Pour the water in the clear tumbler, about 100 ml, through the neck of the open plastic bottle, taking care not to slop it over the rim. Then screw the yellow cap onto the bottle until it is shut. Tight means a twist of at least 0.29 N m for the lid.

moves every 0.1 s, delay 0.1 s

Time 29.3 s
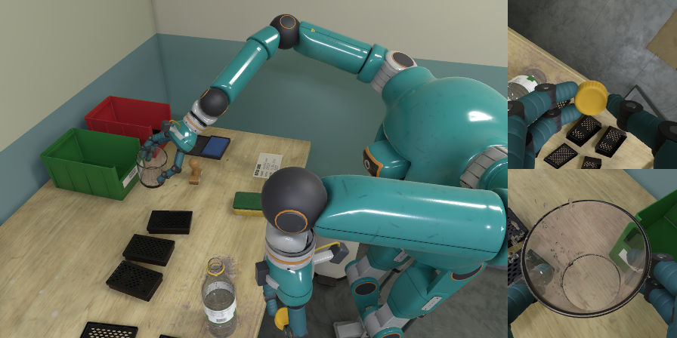C539 R426662456430565470445478581068t500454645i512540646m488538646e517595521 L506627324500600500528500404022t500520645i512480646m488483646e580576318

R487531532489509494500e498521512
R493533519491507494500
R496529510494506495500
R498518502496504497500
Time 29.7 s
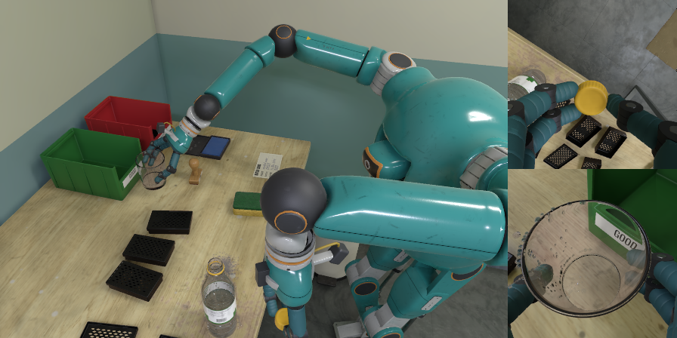C539 R423675465433567469454494588068t500454645i512540646m488538646e516604524 L506627324500600500528500404022t500520645i512480646m488483646e580576318

R500514500497503498500
R500509500
R500506500499501499500
hold
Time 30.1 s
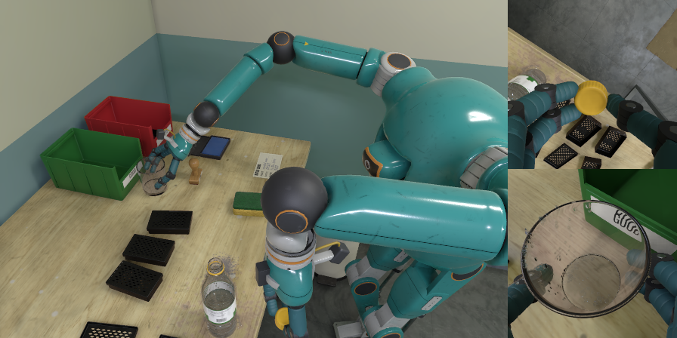C539 R422679465433568469456498590068t500454645i512540646m488538646e516608524 L506627324500600500528500404022t500520645i512480646m488483646e580576318

R500500500
hold
hold
R500500500t500508500i500494500m500494500
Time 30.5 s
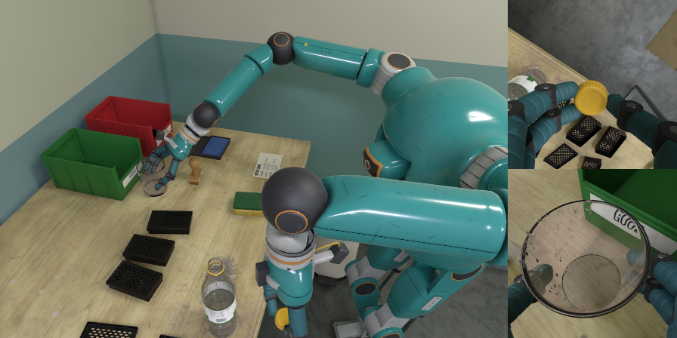C539 R422680465433568469456498590068t500454645i512540646m488538646e516608524 L507627324500600500528500404022t500520645i512480646m488483646e580576318

Rt500499500i500499500m500499500
Rt500498500i500501500m500501500
Rt500497500i500503500m500503500
Rt500497500i500504500m500504500
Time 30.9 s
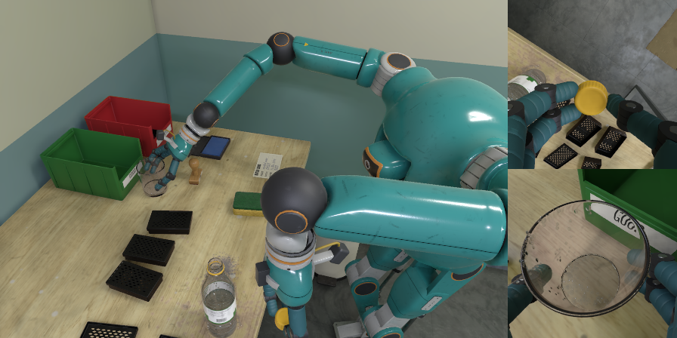C539 R422680465433568469456498590073t500451645i512542646m488540647e516608524 L507627324500600500528500404022t500520645i512480646m488483646e580576318

Rt500493500i500510500m500511500
Rt500486500i500517500m500518500
Rt500485500i500518500m500519500
Rt500491500
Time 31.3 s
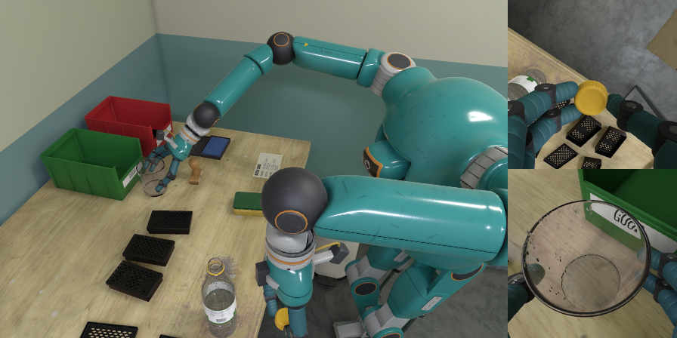C539 R422680465433568469456498590101t500439645i512557647m488556647e516608524 L507627324500600500528500404022t500520645i512480646m488483646e580576318

hold
Rm500503500
hold
hold
